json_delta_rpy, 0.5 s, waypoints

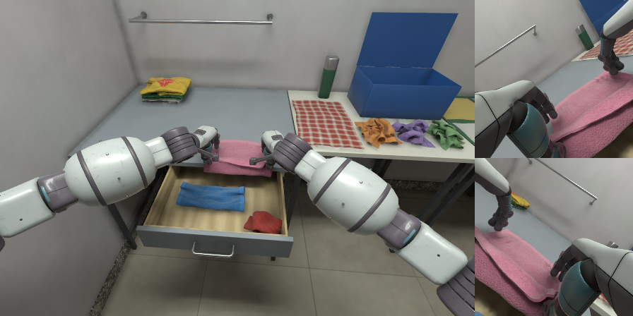R 890 -53 816, 34 4 -94, 93 12 34, 50, tips 21 22 153, 30 93 154, 6 93 154. L 898 157 819, 35 -4 -94, -93 15 -35, 50, tips 21 -22 153, 30 -93 155, 6 -93 155. Base. Head 5 40. Camera 233 7 1361, 76 6 -64, 8 -100 0

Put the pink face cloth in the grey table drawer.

{"right": {"position": {"x": 14.0, "y": 2.9, "z": 31.3}, "rotation": {"roll": 1.2, "pitch": -9.2, "yaw": -0.1}, "thumb": {"thumb_x": -0.1, "thumb_y": 0.2, "thumb_z": 0.0}, "index": {"index_x": 0.0, "index_y": -0.4, "index_z": 0.0}, "middle": {"middle_x": 0.0, "middle_y": 0.1, "middle_z": 0.0}}, "left": {"position": {"x": 14.4, "y": -2.9, "z": 30.9}, "rotation": {"roll": -1.5, "pitch": -9.1, "yaw": 0.1}, "thumb": {"thumb_x": -0.2, "thumb_y": 0.5, "thumb_z": -0.2}, "middle": {"middle_x": 0.0, "middle_y": 0.2, "middle_z": 0.1}}, "base": {"forward": 0.2, "left": 0.0, "turn_left": 0.0}, "head": {"pan": 0.0, "tilt": -0.1}}
